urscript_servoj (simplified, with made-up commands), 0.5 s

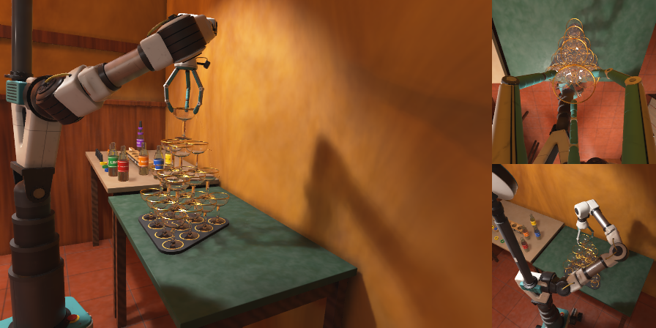R joints 140 53 -111 99 -60 103 1, 443 -229 470, -1 1 -100, -73 -69 0, 80, tips 0 -46 199, 41 23 199, -41 23 199. Torso joints 321. Base. Camera -309 -1207 534, 74 65 -20, 67 -74 7
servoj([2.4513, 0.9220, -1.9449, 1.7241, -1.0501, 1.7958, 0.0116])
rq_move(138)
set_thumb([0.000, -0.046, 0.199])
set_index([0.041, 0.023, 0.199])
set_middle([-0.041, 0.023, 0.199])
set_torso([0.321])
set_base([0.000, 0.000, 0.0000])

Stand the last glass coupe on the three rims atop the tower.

servoj([2.4327, 0.9362, -1.9513, 1.7547, -1.0670, 1.7683, 0.0214])
rq_move(160)
set_thumb([0.000, -0.036, 0.198])
set_index([0.027, 0.015, 0.197])
set_middle([-0.027, 0.015, 0.198])
set_base([0.000, 0.000, -0.0001])
